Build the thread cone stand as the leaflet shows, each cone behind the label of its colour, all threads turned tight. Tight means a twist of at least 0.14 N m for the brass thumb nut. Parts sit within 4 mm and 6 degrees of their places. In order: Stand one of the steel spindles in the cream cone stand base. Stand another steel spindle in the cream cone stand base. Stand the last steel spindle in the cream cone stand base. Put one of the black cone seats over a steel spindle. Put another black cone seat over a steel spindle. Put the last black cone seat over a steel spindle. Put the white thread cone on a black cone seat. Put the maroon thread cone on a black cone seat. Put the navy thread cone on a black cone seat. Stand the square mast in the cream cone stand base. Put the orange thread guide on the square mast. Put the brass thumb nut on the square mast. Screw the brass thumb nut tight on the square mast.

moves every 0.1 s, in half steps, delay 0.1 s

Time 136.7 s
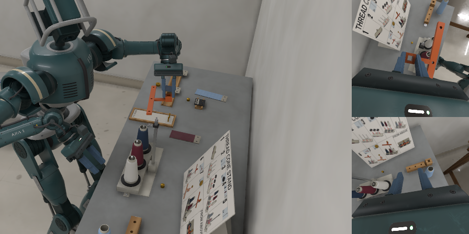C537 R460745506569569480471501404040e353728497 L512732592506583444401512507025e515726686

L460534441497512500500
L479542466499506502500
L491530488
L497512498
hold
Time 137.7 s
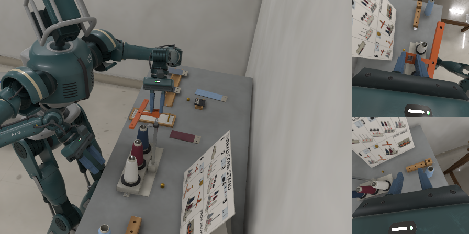C537 R460745506569569480471501404040e353728497 L503741579500582443402512518025e517730675

L502520501
L500516500
L500510500
L501506498
L504504495
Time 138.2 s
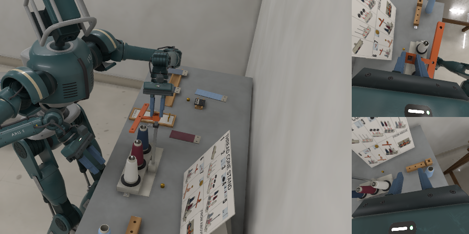C537 R460745506569569480471501404040e353728497 L503745579500582443402512518025e516733677

L501506496506500502500
L500508497511500506500
L500510500511500506500
hold
R500500500
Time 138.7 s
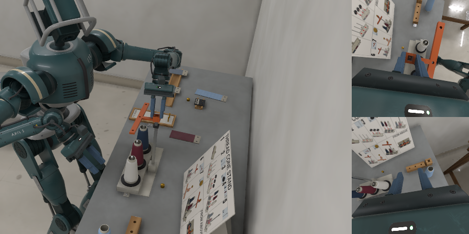C537 R460745506569569480471501404040e353728497 L503746578497584446402509519025e517733674

L500510500503500502500
hold
hold
L502500501
L502492501
